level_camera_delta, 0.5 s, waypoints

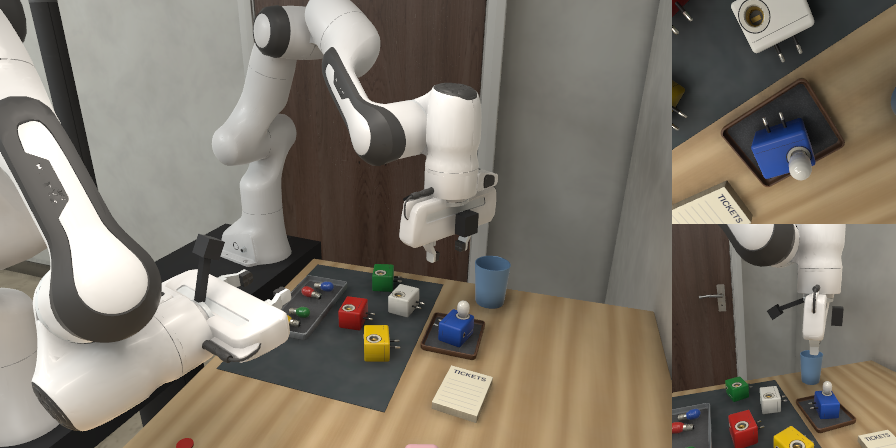R -115 351 638, 68 -8 73, 73 -1 -68, 66. L 186 405 857, 0 100 0, 83 0 56, 56. Camera 577, -1 38 93, 100 3 0

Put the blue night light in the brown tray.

done
